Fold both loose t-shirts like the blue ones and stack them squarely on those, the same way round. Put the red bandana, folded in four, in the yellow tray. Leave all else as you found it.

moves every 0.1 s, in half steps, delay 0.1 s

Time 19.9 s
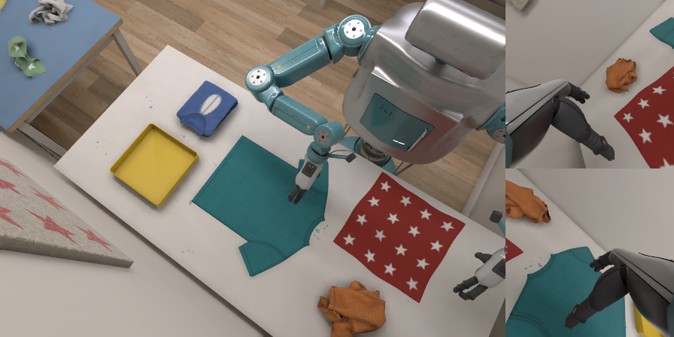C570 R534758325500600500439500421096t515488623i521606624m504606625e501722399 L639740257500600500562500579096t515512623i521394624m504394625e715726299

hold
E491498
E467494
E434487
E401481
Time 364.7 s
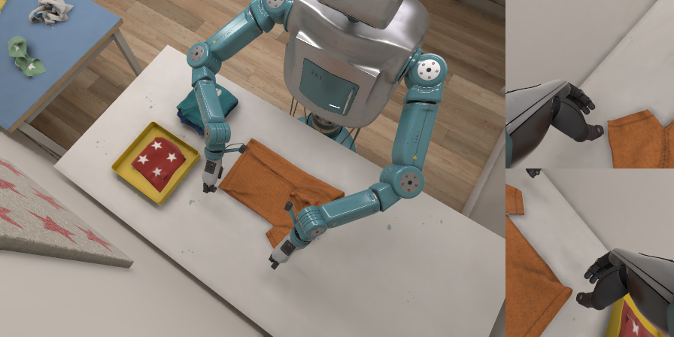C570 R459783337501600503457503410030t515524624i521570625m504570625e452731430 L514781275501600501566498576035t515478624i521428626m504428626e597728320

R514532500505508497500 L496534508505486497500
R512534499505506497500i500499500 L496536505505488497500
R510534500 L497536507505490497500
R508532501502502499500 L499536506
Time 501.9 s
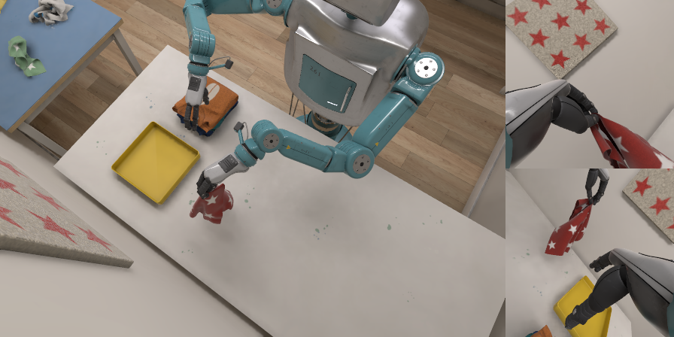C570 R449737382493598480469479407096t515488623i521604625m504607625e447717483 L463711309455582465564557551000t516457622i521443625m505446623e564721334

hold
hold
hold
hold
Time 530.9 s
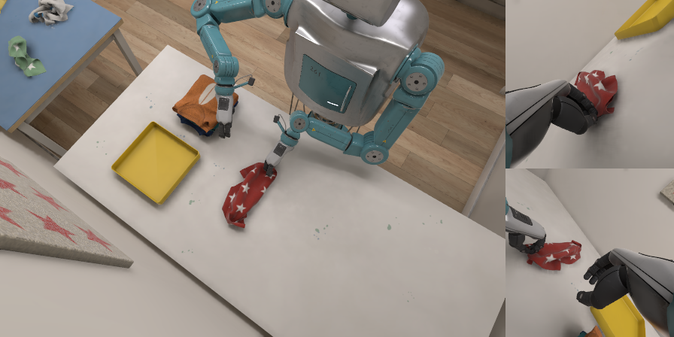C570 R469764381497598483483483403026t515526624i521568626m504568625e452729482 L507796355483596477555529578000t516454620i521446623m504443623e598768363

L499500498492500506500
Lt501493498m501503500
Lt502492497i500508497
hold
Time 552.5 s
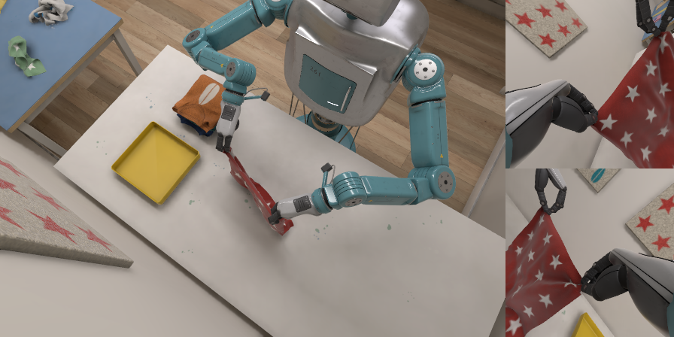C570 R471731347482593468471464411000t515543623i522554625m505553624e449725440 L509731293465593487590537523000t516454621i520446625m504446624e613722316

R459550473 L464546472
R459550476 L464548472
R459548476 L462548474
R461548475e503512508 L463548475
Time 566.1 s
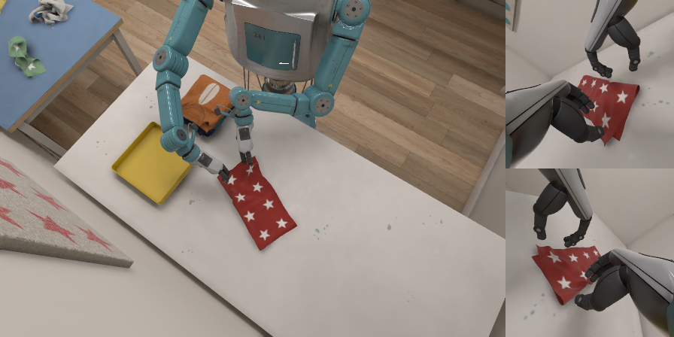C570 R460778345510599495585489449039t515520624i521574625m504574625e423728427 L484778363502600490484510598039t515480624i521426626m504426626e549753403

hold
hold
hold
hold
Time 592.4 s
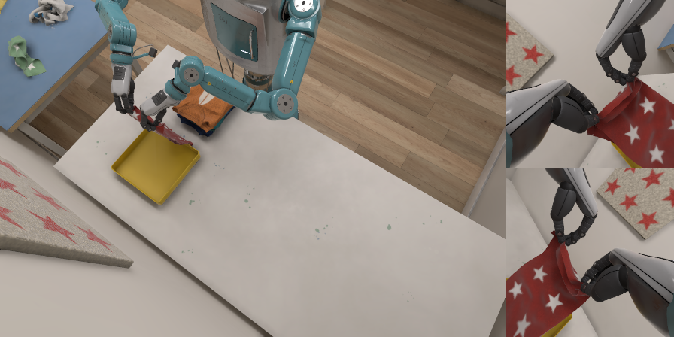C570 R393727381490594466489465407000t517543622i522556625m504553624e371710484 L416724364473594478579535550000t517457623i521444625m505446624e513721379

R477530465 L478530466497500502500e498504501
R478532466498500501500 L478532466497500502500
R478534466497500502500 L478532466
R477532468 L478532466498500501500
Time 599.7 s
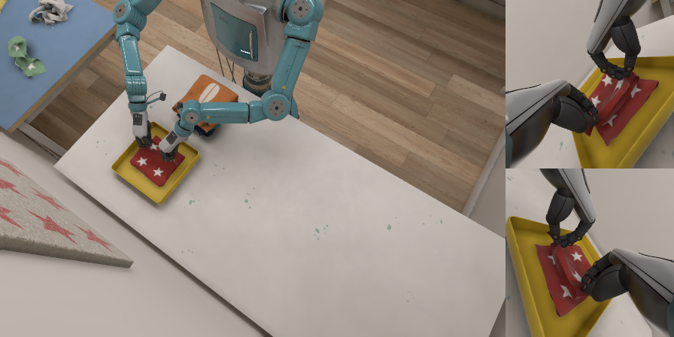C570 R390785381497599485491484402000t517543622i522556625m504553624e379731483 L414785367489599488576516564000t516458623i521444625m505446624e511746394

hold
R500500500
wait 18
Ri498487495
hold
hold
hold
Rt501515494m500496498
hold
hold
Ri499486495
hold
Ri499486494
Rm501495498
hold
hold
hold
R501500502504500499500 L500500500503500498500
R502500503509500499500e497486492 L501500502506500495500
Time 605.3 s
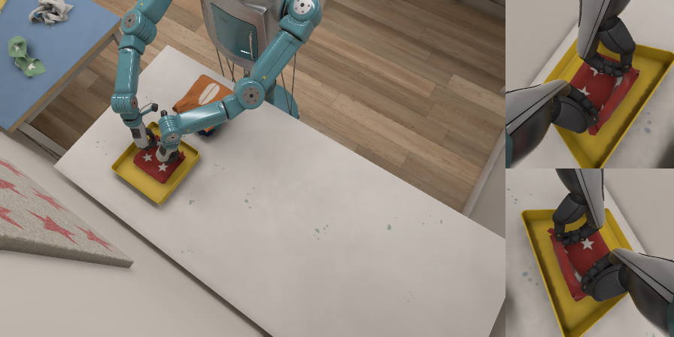C570 R392790384512593534490535407000t516543623i522556625m505553624e395723460 L415791369524593527574465558000t516458623i521444625m505446624e488730398

R495510494 L498510494e491488501
R496510495 L498510494e494492502
R496508495 Le494494502
R498508497 L499506498
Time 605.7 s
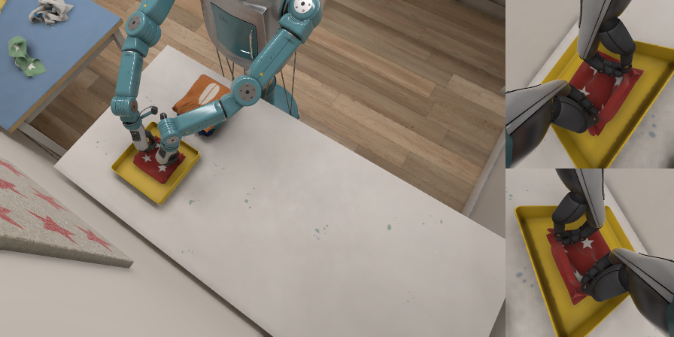C570 R391792383512593534490535407000t516543623i522556625m505553624e399723458 L415793368523593527573465558000t516458623i521444625m505446624e487728398

R497506500 L499504498
L499504498
R497502500 L499502498
hold
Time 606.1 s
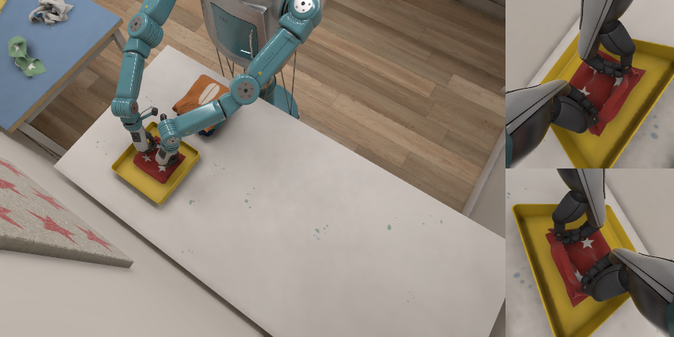C570 R391793383512593534490535407000t516543623i522556625m505553624e400723457 L414793368523593527574465558000t516458623i521444625m505445624e486727399

hold
hold
hold
hold
hold
R500502500
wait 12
R500500503m500496498 L503500500e507498490
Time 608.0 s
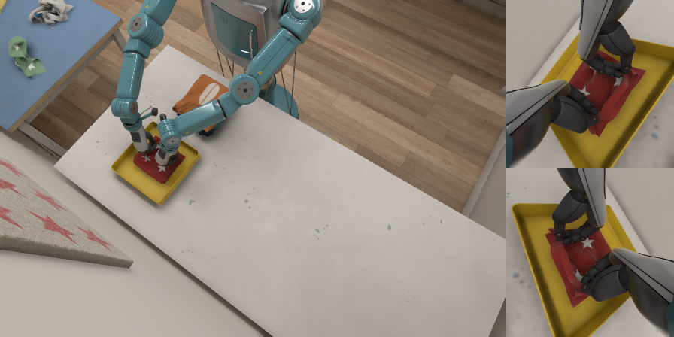C570 R391793382512593534490535407000t516543623i522556625m505553624e400723457 L414793368523593527573465558000t516458623i521444625m505445624e486727399

R499498506t501511496i498490496m500498499 L504500502t501489496i499510497m500503499e514498485
R500498507t500499500i499499499m500504501 L505500504t500501500i499501499m500497500
R500500507t499494501i499502500m500506501 L505500504t499507501i500498500m500496501
R500500507t499486502i500509500m500511501 L506498505t499514502i500491500m500490501
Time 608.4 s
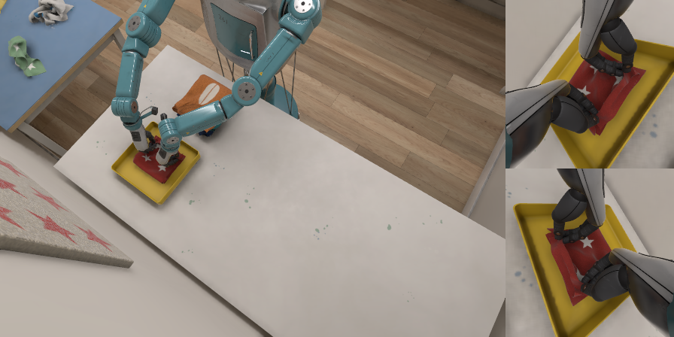C570 R391793384512593534490535407000t516541623i521556625m505556625e397724459 L415793368524593527573465558001t516460623i521443625m505443624e488727396

R502498506t499491502i500505501m499504501 L506498505t499509502i500495501m500496501
R502498506t500491501i500507501m499508501 L505498504t500509500i500492500m500493500
R501498504t500498500i500502500m499505500 L502496503t500502500i500498500m500498500
R501494504t500495500i500505500m500510500 L501492502t500505500i500495500m500494500
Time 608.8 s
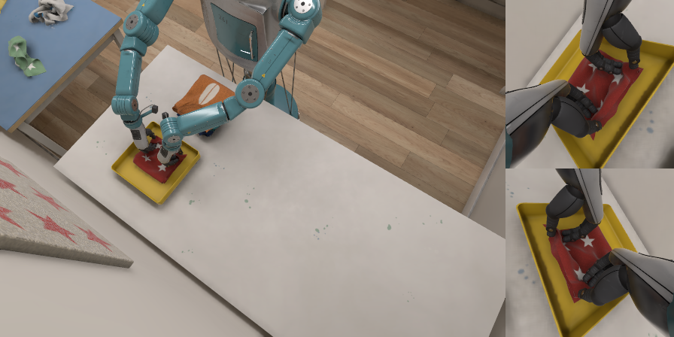C570 R391792385511593534490535407019t515530625i521564626m504564625e395724461 L416792369524593527573465558020t515471624i521435625m505436625e491728395

R500486503t500499500i500500499m500504500 L501486502t500502500i500498500m500498500
R500478500t500496500i500504500m500506500 L503476500t500504500i500496500m500496500
R500472500i500502500m501500500 L502468499t500502500i500499500m500499500
R500466503t500496500i500504500m500501500 L503462498t500503500i500497500m500497500
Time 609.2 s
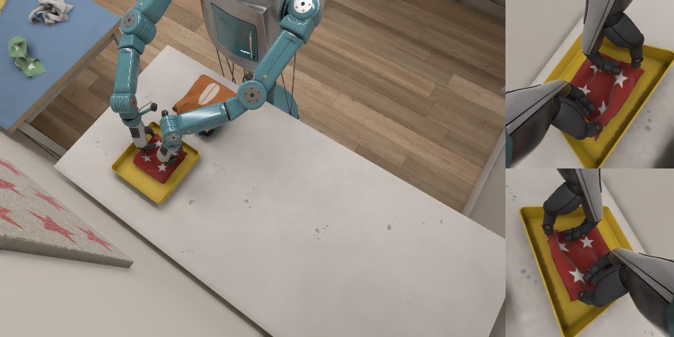C570 R391788385511593534490535407027t515526625i521567625m504570625e393723462 L417788369523593527574465558027t515474624i521432625m504432625e492728393

R496462505 L504460499
R496462508496500501500t500496500i500504500m500502500e470482519 L509460499496504505500t500504500i500496500m500496500
R497464510490498503500t500498500i500502500m500501500 L512462499493508510500t500502500i500498500m500498500
R495464514485498503500t500495500i500505500m500504500 L516464498489508513500t500505500i500495500m500495500
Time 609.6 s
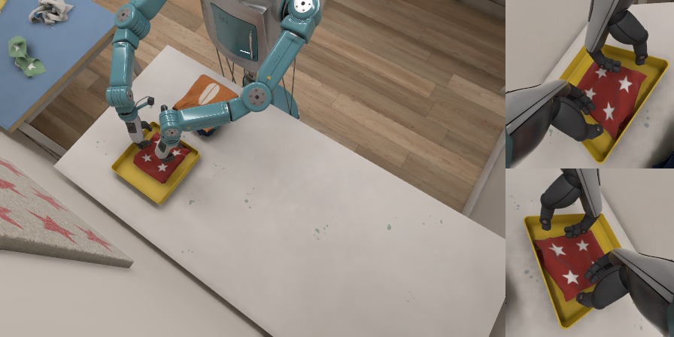C570 R390780387510595530490531406033t515523625i521571625m504571625e386720467 L418779369521595523576469557034t515477624i521429625m504429625e498727389

R493464517485498503500t501498500i500502500m500502500 L518464497489510513500t500502500i500498500m500498500
R491466519485498503500t501494500i500506500m500506500 L520464493489510513500t500506500i500494500m500494500
R491468521482498503500t500498500i500501500m500502500 L521466492491510514500t500502500i500498500m500498500
R489470525482498503500t500493500i500506500m500506500 L526470491491510514500t500507500i500494500m500494500
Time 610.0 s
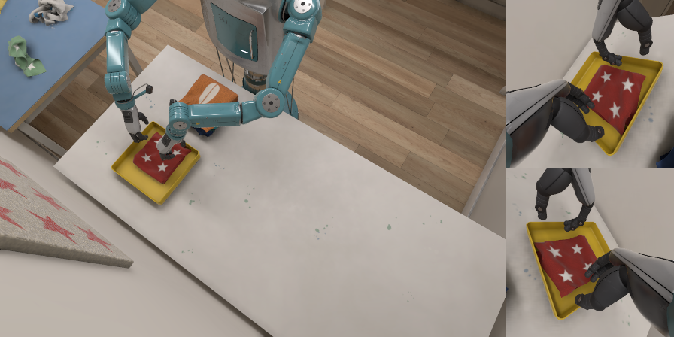C570 R389773390507598519491519402043t515518625i521576625m504576625e378719477 L422772367512598514583482553043t515482624i521424625m504424625e508728384

R486470528484496505500t500498500i500501500m500501500 L527472490489510513500t501502500i500499500m500499500
R485472531484496505500t500493500i500507500m500506500 L529474489489510513500t501507500i500494500m500494500
R483474532484498505500t500498500i500502500m500501500 L531476488491510514500t500502500i500498500m500498500
R483478535484498505500t500494500i500506500m500506500 L535480487491510511500t500507500i500494500m500493500
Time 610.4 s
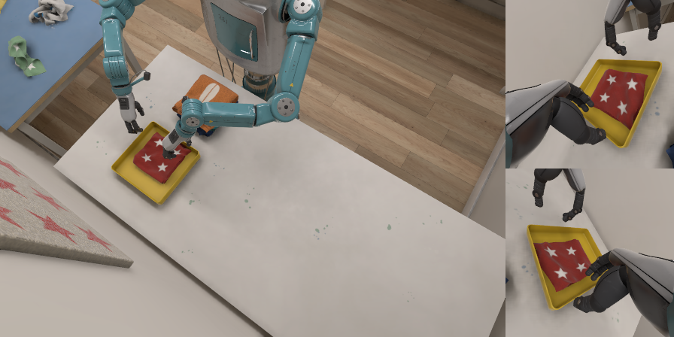C570 R385767396503600506492506400053t515513625i521581625m504580625e371719488 L428766365503600505588495548053t515487624i521419625m504419625e519729381

R483482535485498503500t500498500i500501500m500502500 L534482485491510511500t500502500i500498500m500498500
R482486533487498502500t500494500i500506500m500507500 L532486487491508511500t500506500i500494500m500494500
R484488529487498502500t500498500i500502500m500502500 L531492488493508510500t500502500i500498500m500498500
R486492525490498503500t500495500i500505500m500505500 L526496488494506509500t500505500i500496500m500496500e541496495
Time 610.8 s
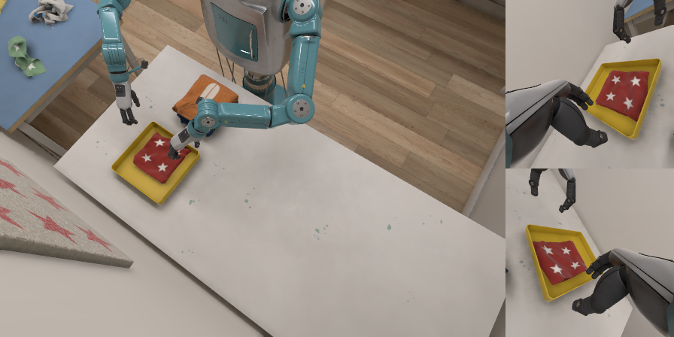C570 R381764402501600495494495400062t515509625i521585625m504586625e367719500 L435763362495600499591505542063t515492624i521414626m504414625e530730380

R488494521492498503500m500502500 L520498490495506506500t500503500
R490498517494498502500t500496500i500504500m500503500 L514498492496504505500t500503500i500497500m500497500
R491498511i500502500 L511500495498502504500
hold
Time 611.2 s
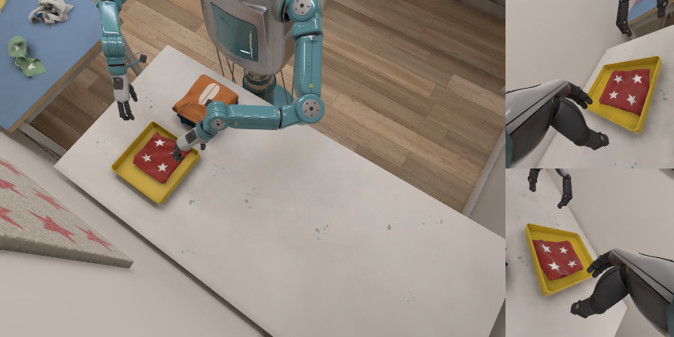C570 R379763406499600490495490401069t515505625i521589625m504588625e366719506 L438763360490599496591511539069t515495625i521411626m504411625e536729379

R498500501 L503500498
hold
hold
R499496508t500499500i500501500m500502500 L507498500t500501500i500499500m500499500
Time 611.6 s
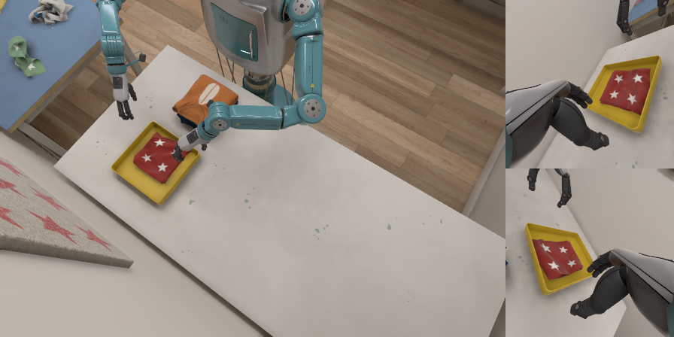C570 R379763406499600490495490401069t515504625i521589625m504589625e366719506 L438763360490599496591511539069t515495625i521411626m504411625e537729379

R496492518498502501500t500497500i500503500m500503500 L517494500t500503500i500497500m500497500
R493488527 L528488502
R491486536t500497500i500503500m500503500 L537484500t500503500i500497500
R488484545499502498500t500497500i500503500m500503500 L544482500498500501500t500504500i500497500m500497500
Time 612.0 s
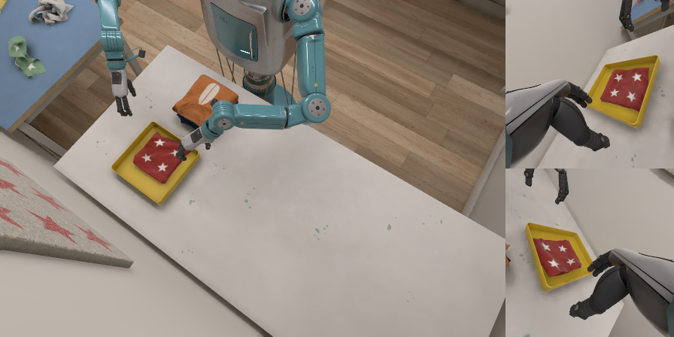C570 R378760411499599489494489401075t515502625i521592626m504592625e364718512 L444761360490599496591511539075t515498625i522408626m504408625e542728379

R486482549t500496500i500504500m500504500 L549482499m500497500
R486478549t500496500i500504500m500504500 L549480499t500504500i500496500m500496500
R487478547500502500500t500497500i500503500m500504500 L549480499501498502500t500503500m500497500
R486480549t500497500i500503500m500504500 L550480498t500504500i500496500m500496500
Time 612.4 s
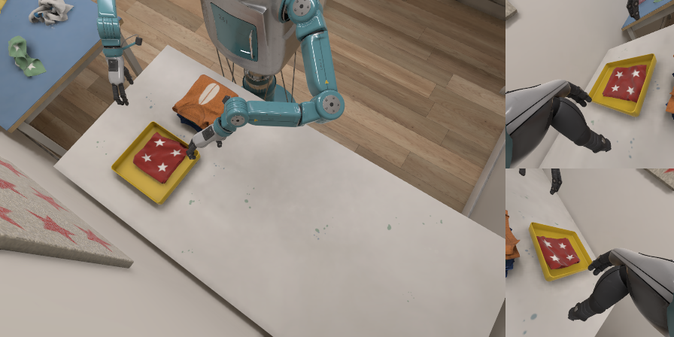C570 R375756422499599488493488401085t515497625i521597626m504597625e363714523 L454756360489599495591512540084t515503625i522404626m504404625e552725380

R486480549498502501500t500496500i500503500m500504500 L552480500
R486480549i500503500m500504500 L549478499500500500500t500504500i499496500m500496500
R486480549499502498500t501497500i500503500 L549480499m500497500
R486480549t501497500i500503500m501503500 L550480498500500500500t500504500i500496500m500495500
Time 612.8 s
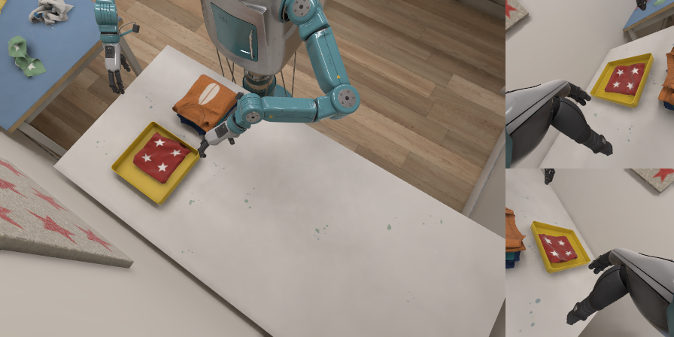C570 R372752432498599487491487401094t515493624i522601625m504601626e364710534 L465752359488599495591513540093t515508624i521399626m504400626e563721382

R488480548500502500500t500497499i500503499m501503500 L549480499498500501500
R488482545t500497499i500502499m500504500 L546482499t500503499i500497499m500496500
R488484541500502500500i500503499 L542484500m500497500
R491486531t500498500i500505499m500502500 L532488499t500502500i500497499
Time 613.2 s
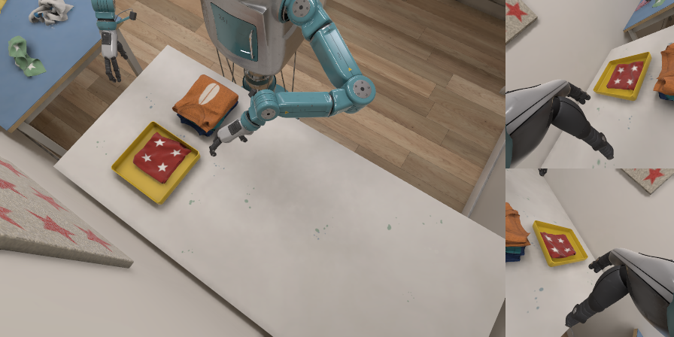C570 R369748442498599487490487401096t515489623i521601626m504605626e367705544 L475748359488599494591514540096t515511623i521396625m504395626e573716385

R494490522 L522490499501498502500
Rt500499500 L512494499
L504498499500500500500
R500500500500500500500
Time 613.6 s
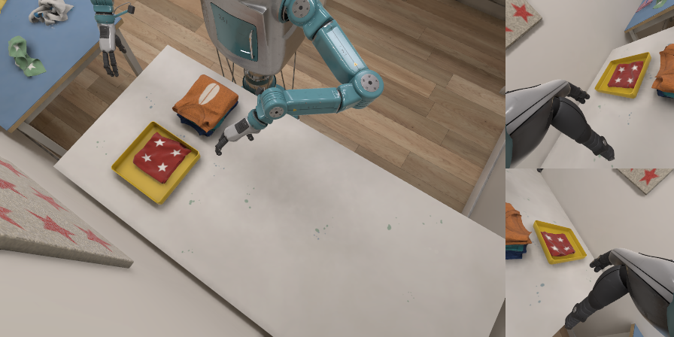C570 R368747445498599487490487401096t515488623i522606624m504606626e368703547 L478747359487599494590514541096t515512623i521394624m504394626e576714386

hold
hold
hold
hold
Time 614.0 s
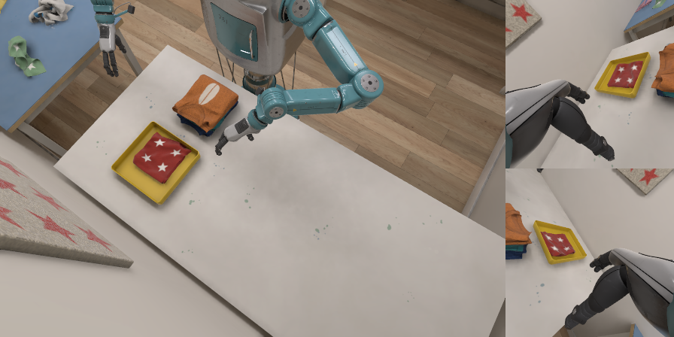C570 R368746445498599487490486401096t515488623i522606624m504606626e368703547 L478747359487599494590514540096t515512623i521394624m504394626e576714386

hold
hold
hold
hold
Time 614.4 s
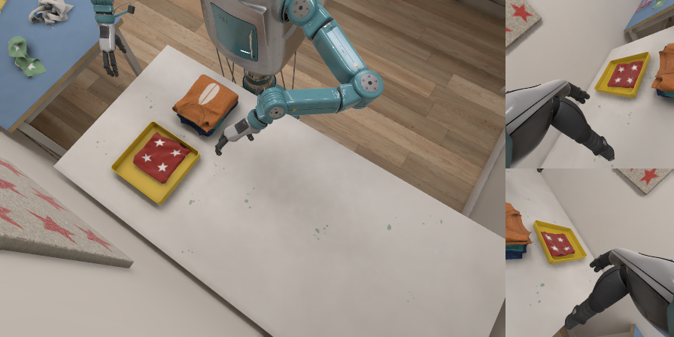C570 R368746445498599487490487401096t515488623i522606624m504606626e368703547 L478747359487599494590514540096t515512623i521394624m504394626e576714386

done
